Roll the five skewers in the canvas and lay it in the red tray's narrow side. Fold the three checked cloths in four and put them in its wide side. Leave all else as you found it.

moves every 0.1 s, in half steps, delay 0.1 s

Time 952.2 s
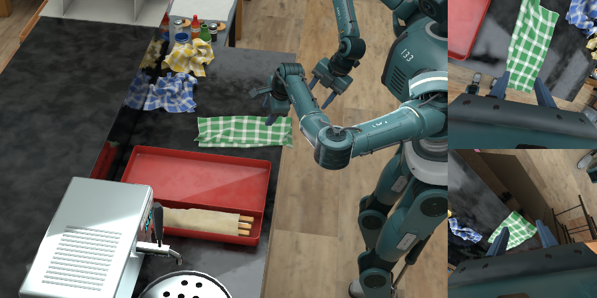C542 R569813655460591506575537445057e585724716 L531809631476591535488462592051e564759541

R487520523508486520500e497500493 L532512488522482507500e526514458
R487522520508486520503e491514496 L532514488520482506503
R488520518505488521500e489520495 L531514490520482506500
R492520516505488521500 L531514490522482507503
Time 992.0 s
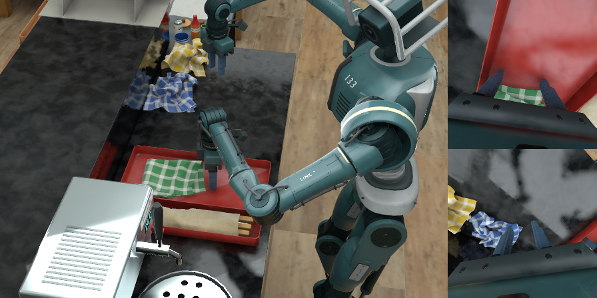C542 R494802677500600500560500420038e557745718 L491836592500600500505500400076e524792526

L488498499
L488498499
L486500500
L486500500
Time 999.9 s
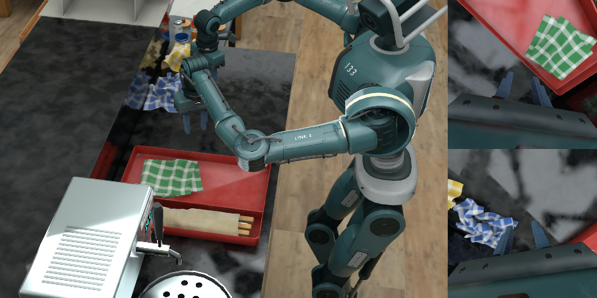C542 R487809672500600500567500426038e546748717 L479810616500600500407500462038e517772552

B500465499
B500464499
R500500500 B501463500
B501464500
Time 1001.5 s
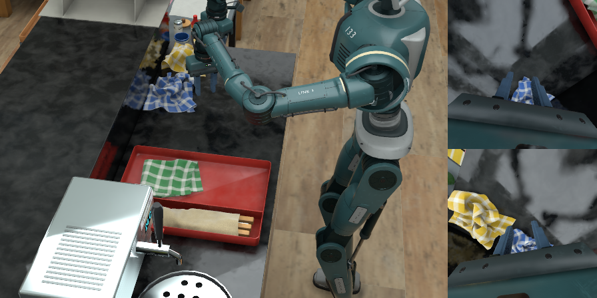C542 R493810716500600500566500425038e552748762 L485810659500600500407500463038e522772597

R491506477 L492502487500494500500
R488510468500502500495 L487502479500492500500
R485512461 L485502475500492500500
R483512454500502500495 L483502472500494500500
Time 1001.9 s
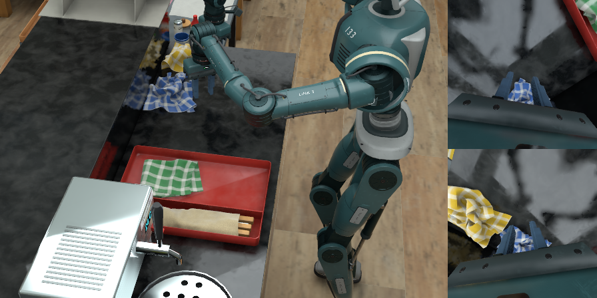C542 R491811710500600500565500424031e550749758 L483810655500600500409500458038e523772595

R480512450500502500500 L483502469500494500500
R479514445500504500495 L482502466500492500500
R477516441 L479504464500492500500
R477516441500502500496e478506444 L477504463500492500500
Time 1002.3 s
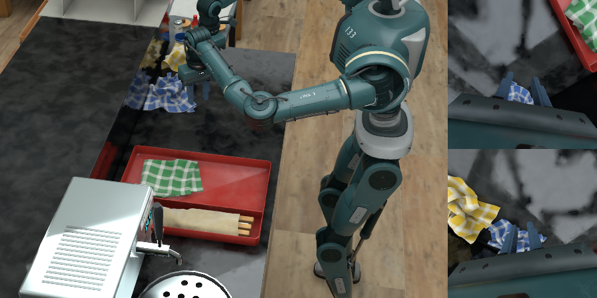C542 R487814698501600500564499423021e544751749 L479811648500600500412500453038e523772591

R477516441e478506439 L477504463500492500500
R477518441501502503496e479510438 L479502464500492500500
R478520444 L480502465500492500500
R478518447500502500496 L480502465500492500500
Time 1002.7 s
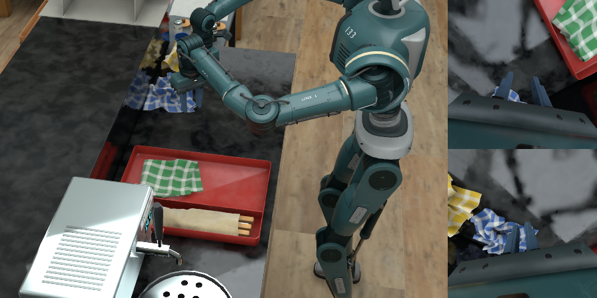C542 R482818685500600500563500422013e540753735 L474811640500600500414500448038e524772587

R480516450500504500500 L481504468500494500500
R483518457 L481502470500494500500
R484518463499502502497 L484502474500492500500
R489518470 L487502479500492500500
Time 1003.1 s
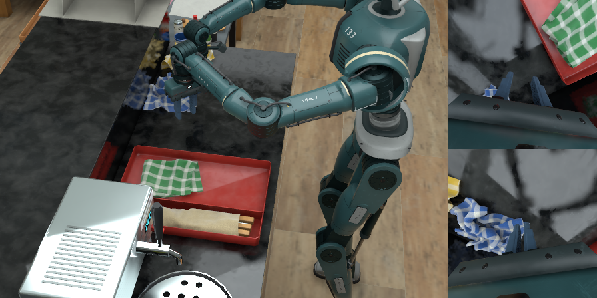C542 R478822675500600500561500421004e538757722 L470812633500600500417500444038e525771584

R490518479500502500500 L491502484499494502500
R492518487 L494500491499496502500
R496520492 L499500497500498500500
R497520493
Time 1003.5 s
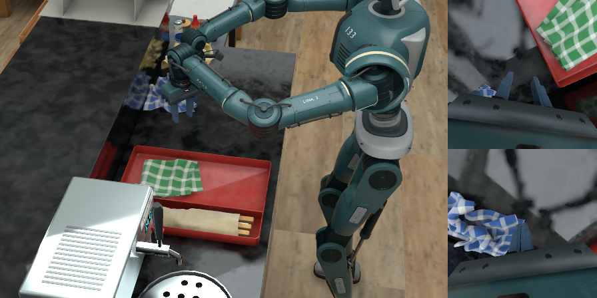C542 R477826670501600500560499420000e538761713 L469812630500600500420500440038e525771583

R496520495
R496518495
R498514496
R498508499
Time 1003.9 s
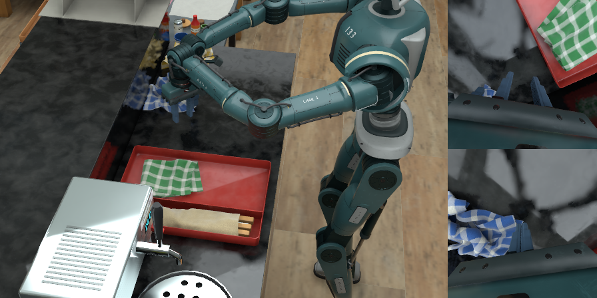C542 R476830669500600500560500420000e538764710 L469812630500600500420500440038e525771583

hold
hold
hold
R500504500
R500510500
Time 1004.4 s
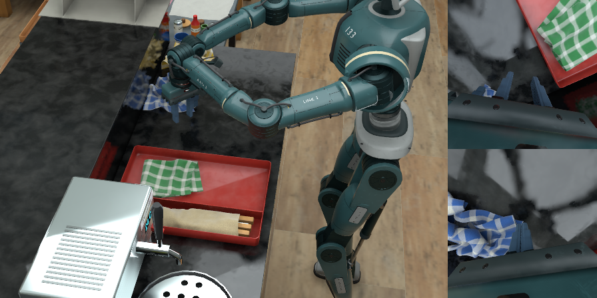C542 R476831669500600500560500420000e538764710 L469812630500600500420500440038e525771583

R500516500
R500520500
R500520500
R500520500
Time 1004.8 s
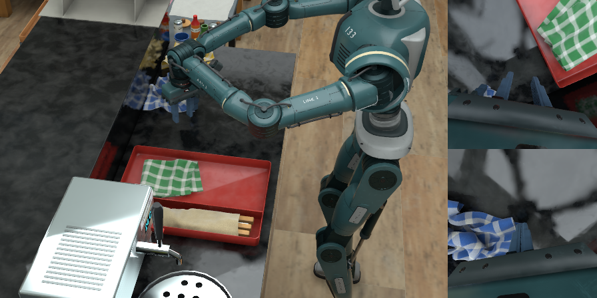C542 R476834669500600500560500420000e538766709 L469812630500600500420500440038e525771583

R499518502
R499512502
R500506500
hold
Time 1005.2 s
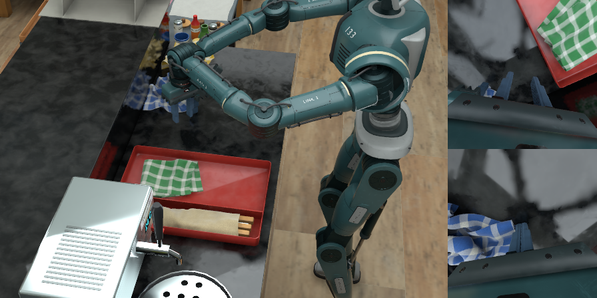C542 R476837669500600500560500420000e539768708 L469812630500600500420500440038e525771583

hold
R507504497
R513502495
R518502491
R522504489e498490521
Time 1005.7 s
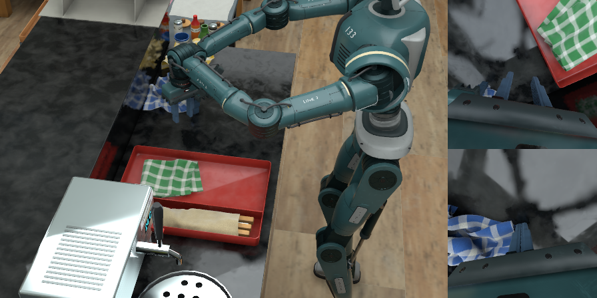C542 R477837669500600500560500420000e538768710 L469812630500600500420500440038e525771583

R527504489e497486522
R530502489
R532502488
R535504488
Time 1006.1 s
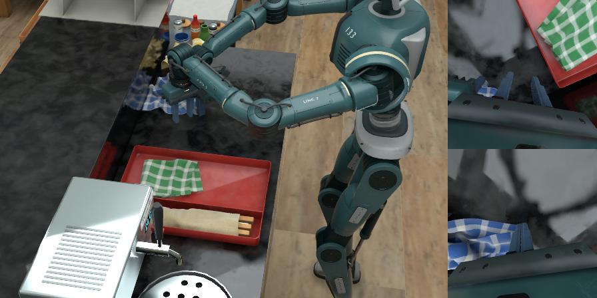C542 R482837667500600500560500420000e538765715 L469812630500600500420500440038e525771583

R535504488
R533504486
R533504486
R533504486
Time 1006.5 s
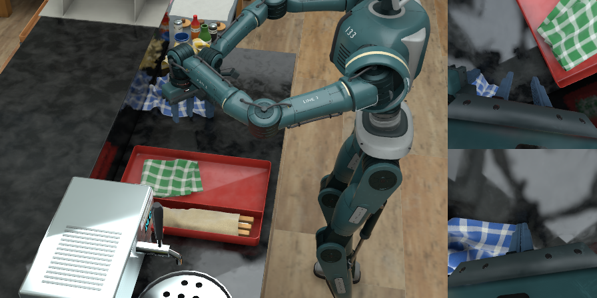C542 R489837664500600500560500420000e538764719 L469812630500600500420500440038e525771583

R532504488
R531504490
R534504489
R537504489
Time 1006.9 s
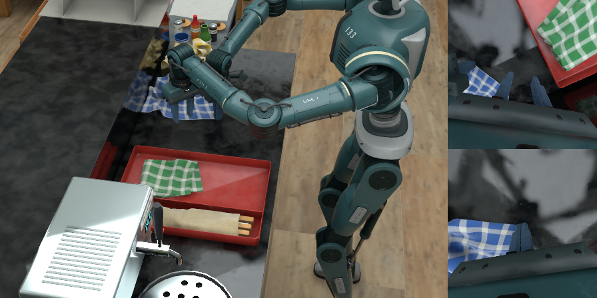C542 R496837661500600500560500420000e538763721 L469812630500600500420500440038e525771583

R537504489e499490504
R537504489
R537504489
R538504490
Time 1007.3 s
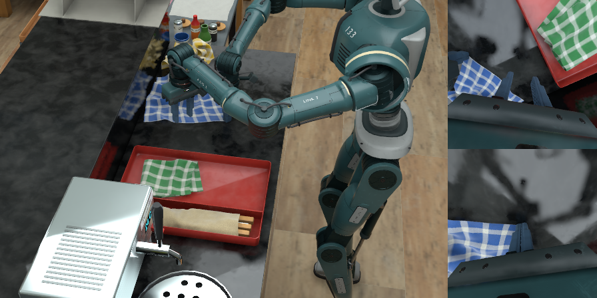C542 R504837659500600500560500420000e538761723 L469812630500600500420500440038e525771583

R538504490
R539504488
R539504488
R538504490
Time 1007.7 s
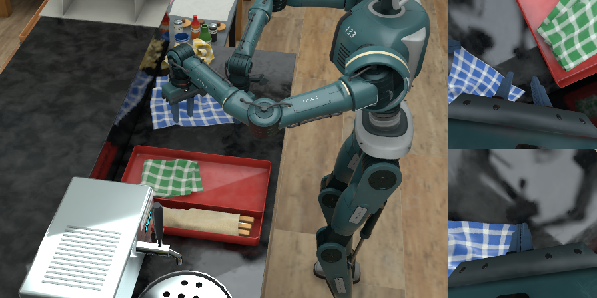C542 R512837657500600500560500420000e538761724 L469812630500600500420500440038e525771583

R536504490
R536504490
R536504490e499492497
R533504491
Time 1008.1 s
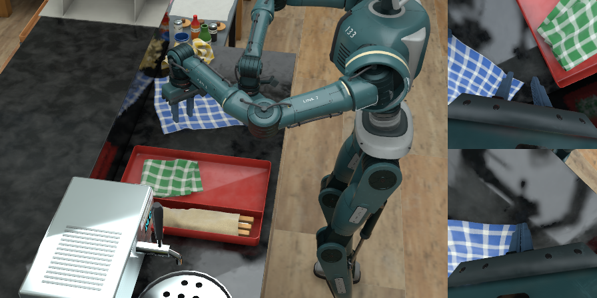C542 R519837654500600500560500420000e538760724 L469812630500600500420500440038e525771583

R530504491
R527504492
R527504492
R524504492
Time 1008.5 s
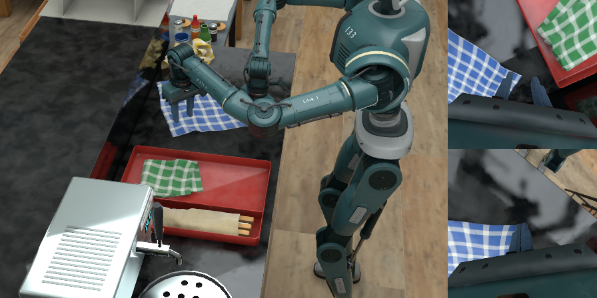C542 R526837653500600500560500420000e538759724 L469812630500600500420500440038e525771583

R521504495
R517504497
R509504497
hold
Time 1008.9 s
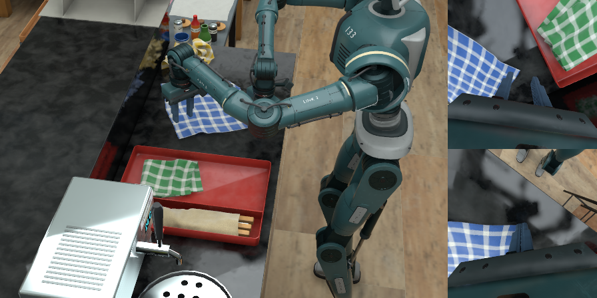C542 R530837652500600500560500420000e538759723 L469812630500600500420500440038e525771583

hold
hold
R500498500 L499504504500494500500
R500490500 L500510507500488500500
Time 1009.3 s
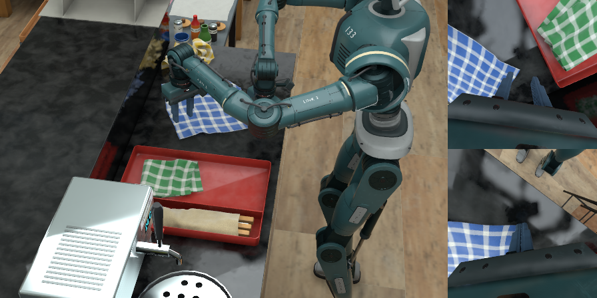C542 R530837651500600500560500420000e538759723 L469812630500600500420500440038e525771583

R500484500 L500516510500488500500
R500482500500500500508 L501518513500488500500
R497486501500494500500 L502520516500486500500
R496490502500488500510 L500522517500486500500
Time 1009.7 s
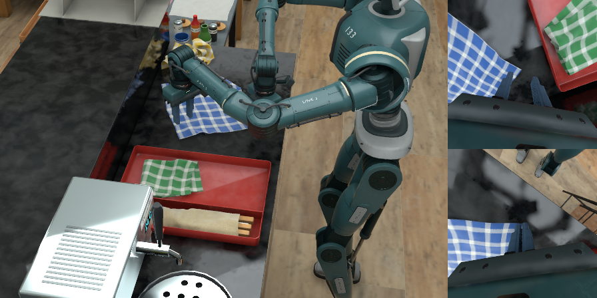C542 R530834651500600500561500420006e538758723 L469816633500600500427500432038e525773585

R495490504500484500500 L500524517502488501500
R492490504500484500506 L502526518502488501500
R491492503500484500500 L502526518500486500500
R489492505500484500506 L501524520500486500500
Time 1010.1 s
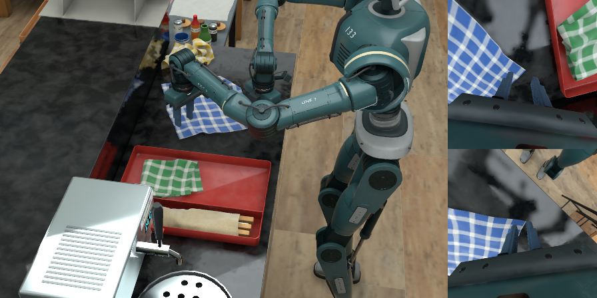C542 R529832652500600500569500428019e538757724 L469821637500600500434500425038e525776587

R490494508500484500500 L502524518500488500500
R490494508500484500506 L502524516500488500500
R491494506500484500500 L500522514500488500500
R492496504502484501507e500492500 L500518514500488500500
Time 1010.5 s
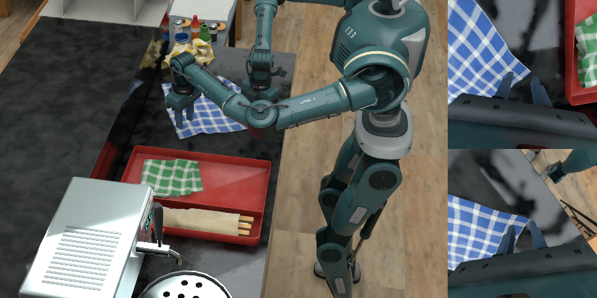C542 R527830653500600500578500437031e538756726 L469826640500600500442500419038e525778590

R492496504502484501500e500492500 L501516513500486500500
R493498503500486500500e501496503 L502512508500488500500
R499500502500492500500 L502508504500492500500
hold
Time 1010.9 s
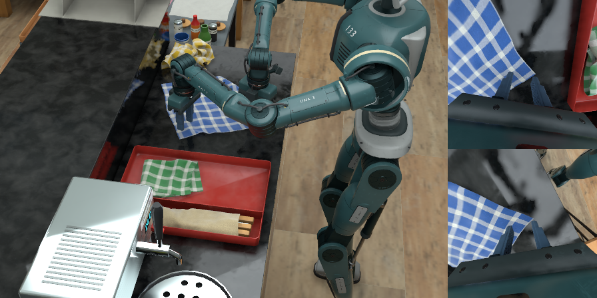C542 R525830654500600500584500446038e538755726 L470830643500600500449500414038e525780593

L500498500
R500500500
hold
hold
R500504500 L498504499
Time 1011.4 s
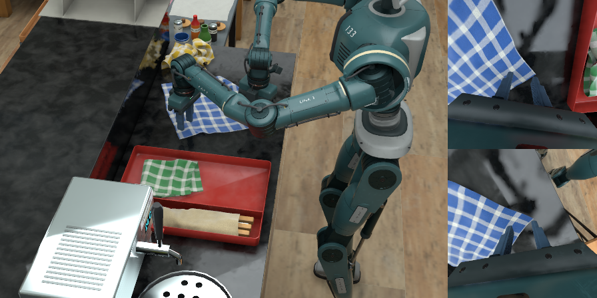C542 R525830654500600500585500447038e538755726 L470830643500600500450500413038e525780593

R500510500 L498510499502496501500
R498514499 L498514499
R498516499500498500500 L497516498500496500500
R500518500 L499518497500496500500
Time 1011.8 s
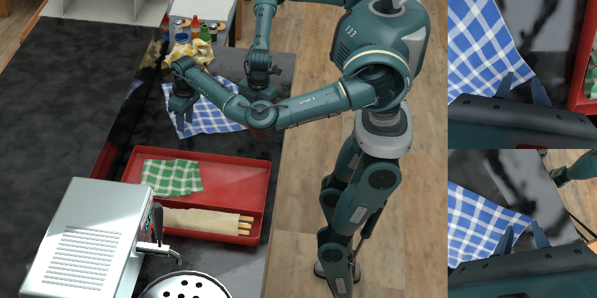C542 R525831654500600500585500447038e538756726 L469831643500600500452500412038e525781593

R500520500 L499518497500496500500
R498520499 L497518498500494500500
R497518501 L498516499
R499514502500498500500 L498514499500496500500
